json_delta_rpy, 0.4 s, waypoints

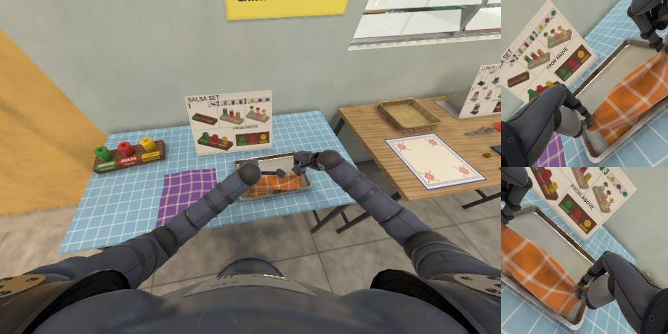R 538 -206 101, 1 0 -100, 95 31 1, 0, tips 15 27 124, 19 39 121, 6 45 63, -10 43 56, -22 42 51. L 500 -12 98, 0 0 -100, -100 0 0, 0, tips 15 -34 124, 17 -48 124, 6 -45 63, -10 -43 56, -22 -42 51. Base. Head 0 55. Camera 122 0 720, 57 0 -82, 0 -100 0

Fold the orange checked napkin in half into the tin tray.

{"right": {"position": {"x": 42.7, "y": 7.7, "z": -34.9}, "rotation": {"roll": 0.0, "pitch": -0.2, "yaw": 0.0}, "thumb": {"thumb_x": 2.0, "thumb_y": 17.6, "thumb_z": -5.0}, "index": {"index_x": 2.5, "index_y": -10.9, "index_z": -6.2}, "middle": {"middle_x": -0.5, "middle_y": -0.2, "middle_z": 0.6}, "ring": {"ring_x": -0.1, "ring_y": 0.3, "ring_z": -0.1}, "little": {"little_x": 0.5, "little_y": -0.3, "little_z": 0.5}}, "left": {"position": {"x": 42.9, "y": 7.8, "z": -34.8}, "rotation": {"roll": -0.1, "pitch": -0.1, "yaw": 0.0}, "thumb": {"thumb_x": 2.5, "thumb_y": -20.0, "thumb_z": -7.3}, "index": {"index_x": 4.3, "index_y": 19.5, "index_z": -9.5}, "middle": {"middle_x": 0.0, "middle_y": 0.2, "middle_z": 0.1}, "ring": {"ring_x": -0.2, "ring_y": -0.3, "ring_z": -0.3}, "little": {"little_x": 0.4, "little_y": 0.0, "little_z": 0.1}}, "base": {"forward": -0.1, "left": 0.0, "turn_left": 0.0}}
